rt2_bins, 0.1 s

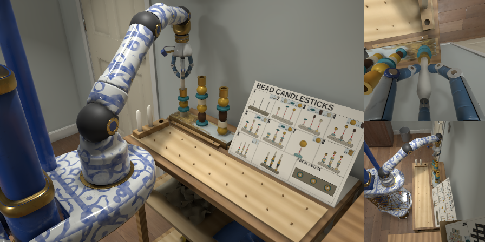R 599 247 235, -1 0 -100, 64 77 -1, 16, tips 0 -17 146, 14 8 145, -12 7 145. Base. Camera -252 -702 688, 58 66 -47, 74 -67 -4

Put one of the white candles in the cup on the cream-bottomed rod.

0 128 128 124 128 128 128 253 128 128 128 128 128 128 128 128 128 128 128 128
